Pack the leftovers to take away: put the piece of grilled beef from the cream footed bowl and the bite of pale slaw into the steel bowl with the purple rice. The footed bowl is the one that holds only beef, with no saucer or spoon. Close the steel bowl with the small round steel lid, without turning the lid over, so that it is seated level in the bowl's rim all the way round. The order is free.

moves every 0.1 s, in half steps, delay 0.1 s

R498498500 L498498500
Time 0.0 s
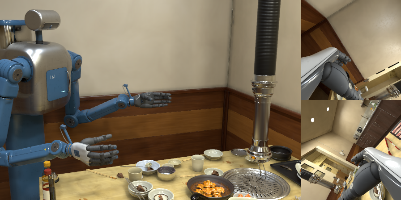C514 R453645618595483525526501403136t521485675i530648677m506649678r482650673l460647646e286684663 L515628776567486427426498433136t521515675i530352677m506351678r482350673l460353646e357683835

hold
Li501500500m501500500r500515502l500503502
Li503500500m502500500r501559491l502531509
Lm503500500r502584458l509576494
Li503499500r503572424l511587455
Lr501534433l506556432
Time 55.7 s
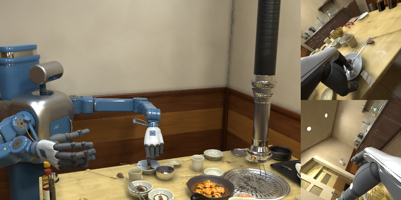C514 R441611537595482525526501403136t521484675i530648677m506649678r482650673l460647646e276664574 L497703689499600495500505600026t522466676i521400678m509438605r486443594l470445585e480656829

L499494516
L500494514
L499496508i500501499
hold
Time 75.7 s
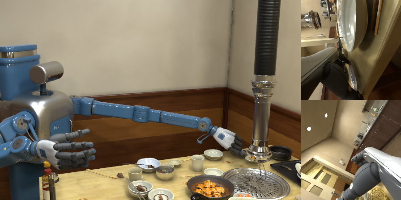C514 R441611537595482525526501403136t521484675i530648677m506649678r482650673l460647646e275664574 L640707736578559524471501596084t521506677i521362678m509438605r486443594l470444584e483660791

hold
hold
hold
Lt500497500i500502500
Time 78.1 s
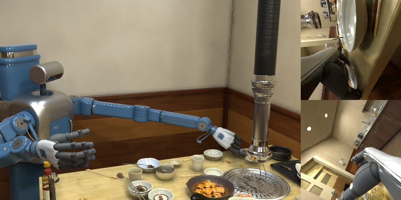C514 R441611537595482525526501403136t521484675i530648677m506649678r482650673l460647646e275664574 L639707736578559524470501596068t521494677i521372678m509438594r486442583l470442575e484660792

L492480503m500499497r500499497l500499497
L490470504m500498498r500498498l500499498
L488464504
L486466504
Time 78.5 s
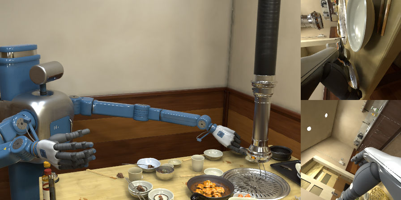C514 R441611537595482525526501403136t521484675i530648677m506649678r482650673l460647646e275664574 L639702736578558524470501596069t522494677i521372678m509437590r486440580l469441572e484658794

L488474504e501488506
Le501488494
hold
hold
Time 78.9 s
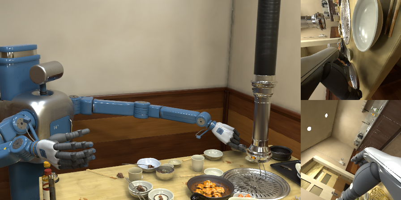C514 R441611537595482525526501403136t521484675i530648677m506649678r482650673l460647646e275664574 L638699736578559524470501596069t522494677i521372678m509436590r486440580l469441572e484655798

hold
L494496503
L494494501
L481488493500502500500
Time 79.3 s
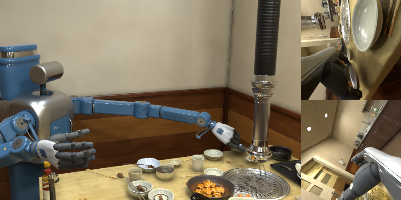C514 R441611537595482525526501403136t521484675i530648677m506649678r482650673l460647646e275664574 L638699736577559524470501596069t522494677i521372678m509436590r486440580l469441572e484655798

L461480482500506500500
L439468471500510500500
L421458462500512500500
L412456457498512500500
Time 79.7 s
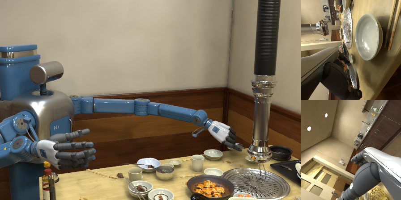C514 R441611537595482525526501403136t521484675i530648677m506649678r482650673l460647646e275664574 L628694731579558520475500597069t522494677i521372678m509436590r486440580l469441572e484653808

L412456455498512502500
L412460453501514504500
L411462449501514504500
L411468449498514502500
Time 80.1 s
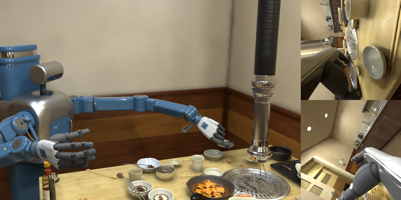C514 R441611537595482525526501403136t521484675i530648677m506649678r482650673l460647646e275664574 L609685720581558512485500599069t522494677i521372678m509436590r486440580l469441572e482650822

L411472447498514502500t499488500m500500499r499499499e498492514
L410482445500514502500e499492508
L412486443500514502500e499494504
L412492443500516502500e500498500
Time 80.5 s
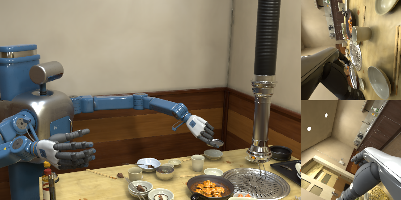C514 R441611537595482525526501403136t521484675i530648677m506649678r482650673l460647646e276664574 L590681708582558504495501600069t521494677i521372678m509436589r485439579l469441572e481648828

L412494441500516502500e501500496
L411496439501516504500e502500489
L411496439501516504500e504500485
L411494439500516502500e504502485
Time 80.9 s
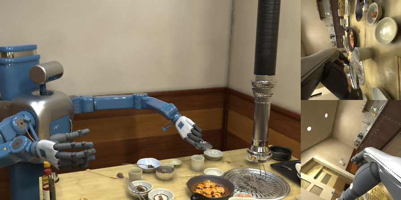C514 R441611537595482525526501403136t521484675i530648677m506649678r482650673l460647646e276664574 L572680695581558495506500600069t521494677i521372678m509436589r485439579l469441572e480648829

L409496439498516502500e505500481
L409496439498516502500
L412498441500516500500
L414502441500514500500
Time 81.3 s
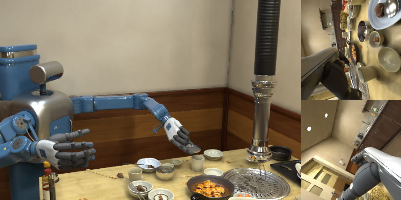C514 R441611537595482525526501403136t521484675i530648677m506649678r482650673l460647646e276664574 L552679682580558485518501598069t521494677i521372678m509436589r485439579l469441572e481647826

L414508441500514502500
L414514441500512502500e508508460
L414520443500508500500e508510458
L416522444500506500500
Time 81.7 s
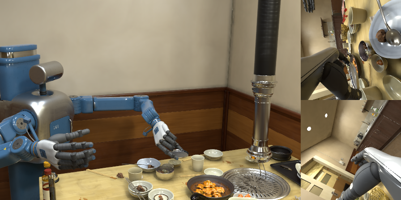C514 R441612537595482525526501403136t521484675i530648677m506649678r482650673l460647646e276664574 L534682668578559478526500596069t521494677i521372678m509436589r485439579l469441572e482649820

L423524449498506502500
L441526461498506502500
L459528472500504500500
L478528487
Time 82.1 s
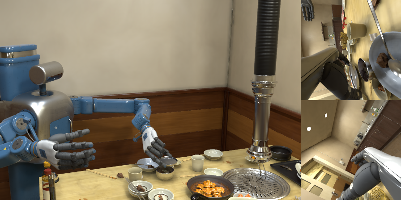C514 R441612537595482525526501403136t521484675i530648677m506649678r482650673l460647646e276664574 L519688658577559475530501595069t521494677i521372678m509436589r485439579l469441572e483653812

L489528496500502500500
L498516502
L498506502
hold
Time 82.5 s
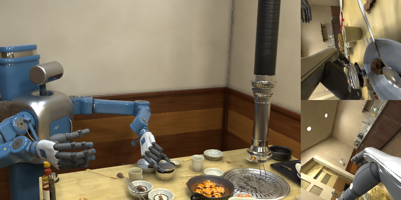C514 R441611537595482525526501403136t521484675i530648677m506649678r482650673l460647646e276664574 L517693657577559475531500595069t521494677i521372678m509436589r485439579l469441572e483657810

hold
Lt501488500
hold
L500498502
L505498503
L505498503
hold
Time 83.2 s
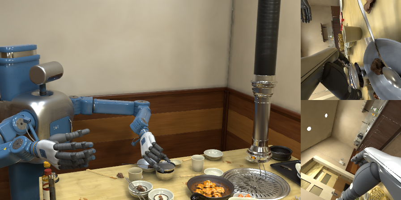C514 R441611537595482525526501403136t521484675i530648677m506649678r482650673l460647646e276664574 L518693657577559475531500595069t521494676i521372678m509436589r485439579l469441572e483657810

hold
L496504503
L494510503
L494514503
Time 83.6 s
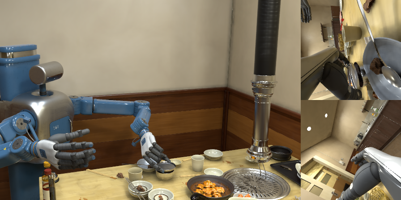C514 R441611537595482525526501403136t521484675i530648677m506649678r482650673l460647646e276664574 L518694657577559475531500595069t521494676i521372678m509436589r485439579l469441572e483657810

L498510502
hold
hold
hold
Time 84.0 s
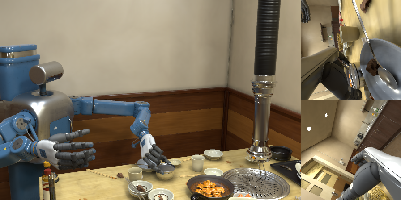C514 R441611537595482525526501403136t521484675i530648677m506649678r482650673l460647646e276664574 L517696657577559475531500595069t521494676i521372678m509436589r485439579l469441572e483659810

L496500503
hold
L496502503
L498502502
L498502502
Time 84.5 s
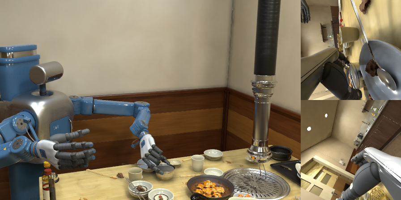C514 R441611537595482525526501403136t521484675i530648677m506649678r482650673l460647646e276664574 L517696657577559475531500595069t521494676i521372678m509436589r485439579l469441572e483659810

hold
L500502502
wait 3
L498502502
L498504502
hold
L500502502
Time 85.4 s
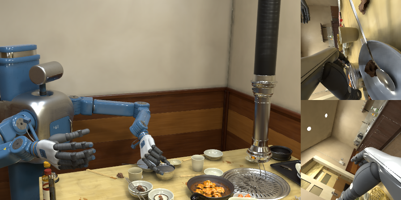C514 R441611537595482525526501403136t521484675i530648677m506649678r482650673l460647646e276664574 L517697657577559475531500595069t520494676i521372678m509436589r485439579l469441572e483660810

Lt502485500i501514500
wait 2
Lt500489501i500510501
Lt500496500i500504500
Lt500501500i500499500
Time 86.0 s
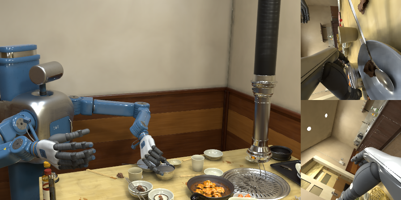C514 R441611537595482525526501403136t521484675i530648677m506649678r482650673l460647646e276664574 L517698657577559475531500595067t522493677i521373678m509436589r485439579l469441572e483660810

hold
Lt500501500
Lt500501500i500499500
Lt500503500i500497500
Lt499507500i500493500m500501505r500502503l501502503
Lt499509500i500491500m500501508r500501505l500502505
Lt500509500i500493500m500501508r501504507l501503509
Lm500500509r501502508
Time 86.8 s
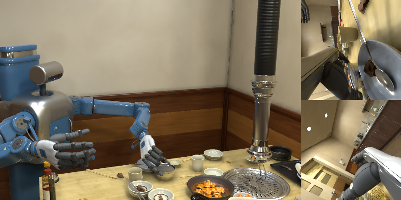C514 R441611537595482525526501403136t521484675i530648677m506649678r482650673l460647646e276664574 L517697657577559475531500595079t521502676i521364678m509437593r485441582l469442574e483660810

Lm500500508r500500506l501500504
Lm500501507r500500506l501500502
Lr500500503l501500502
Lm500500502r500500503l500500502
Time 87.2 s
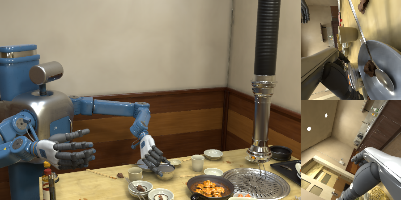C514 R441611537595482525526501403136t521484675i530648677m506649678r482650673l460647646e276664574 L517697657577559475531500595086t521507676i521361678m509438604r486442590l469443581e483660810

Lt500499500r500500502l500500502
Ll500501502
L498496502
L498480502
L498462502
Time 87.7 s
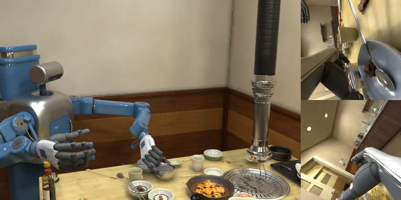C514 R441611537595482525526501403136t521484675i530648677m506649678r482650673l460647646e276664574 L517697657577559475531500595085t522506676i521361678m509438606r486443594l469445585e483660810

L499450506
L498446514e501468508
L493438532e500458522
L488432551
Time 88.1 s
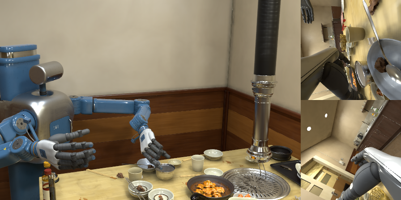C514 R441611537595482525526501403136t521484675i530648677m506649678r482650673l460647646e276664574 L517687659577559475531500595085t522506676i521361678m509438606r486443594l469445585e483655812

L486426563
L486426565
L487434561
L490442552
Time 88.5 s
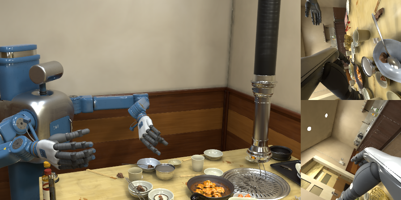C514 R441611537595482525526501403136t521484675i530648677m506649678r482650673l460647646e276664574 L514672671577558474531501595085t522506676i521361678m509438606r486443594l469445585e482646823

L492456540
L494470527
L496486515
hold
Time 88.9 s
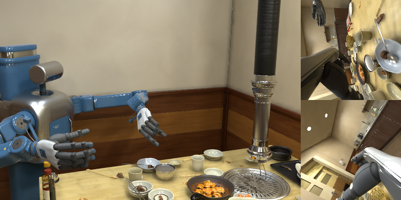C514 R441611537595482525526501403136t521484675i530648677m506649678r482650673l460647646e276664574 L512664678577559474531501595085t522506676i521361678m509438606r486443594l469445585e480642830

hold
hold
hold
hold
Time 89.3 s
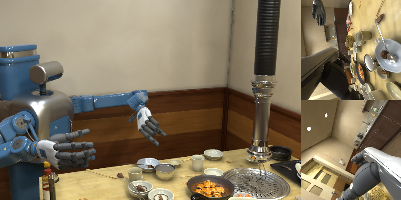C514 R441611537595482525526501403136t521484675i530648677m506649678r482650673l460647646e276664574 L512664679577559475531500595085t522506676i521361678m509438606r486443594l469445585e480641831

hold
hold
hold
hold
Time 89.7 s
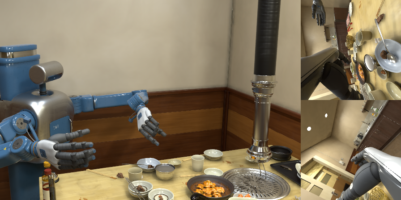C514 R441611537595482525526501403136t521484675i530648677m506649678r482650673l460647646e276664574 L512664679577559475531500595085t522506676i521361678m509438606r486443594l469445585e480641831

done
